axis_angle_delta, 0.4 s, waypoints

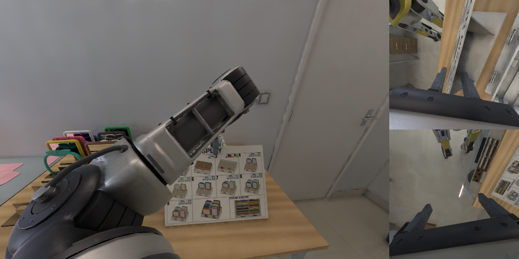R 324 -110 404, 0 0 -100, 0 100 0, 110. L 424 404 247, -26 -43 -86, 44 74 -50, 36. Base. Head 55 25. Camera 93 75 562, 52 74 -42, 82 -57 0

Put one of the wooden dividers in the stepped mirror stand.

right position: 0.0 0.0 0.0
left position: -0.2 -0.3 -0.6; rotation: 0.91 -0.42 -0.07 0.1
